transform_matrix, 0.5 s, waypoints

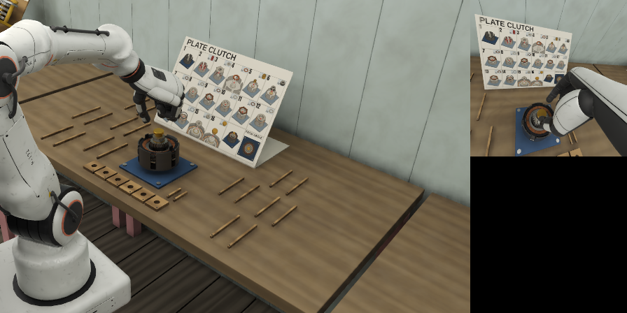R 481 178 172, 14 30 -94, 91 -42 1, 24, tips 21 36 177, 21 101 178, 9 61 105, -14 57 94, -30 56 84. Base. Camera -297 -811 802, 64 57 -51, 70 -71 7
matrix: 0.391 0.909 0.144 0.481 0.857 -0.417 0.303 0.178 0.336 0.005 -0.942 0.172; gripper: 0.024; thumb: 0.021 0.036 0.177; index: 0.021 0.101 0.178; middle: 0.009 0.061 0.105; ring: -0.014 0.057 0.094; little: -0.030 0.056 0.084
base: 0.000 0.000 0.000

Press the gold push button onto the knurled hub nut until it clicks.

matrix: 0.390 0.910 0.139 0.430 0.859 -0.414 0.300 0.172 0.331 0.002 -0.944 0.230; gripper: 0.037; thumb: 0.021 0.026 0.177; index: 0.021 0.107 0.178; middle: 0.009 0.062 0.105
base: 0.000 0.000 0.001
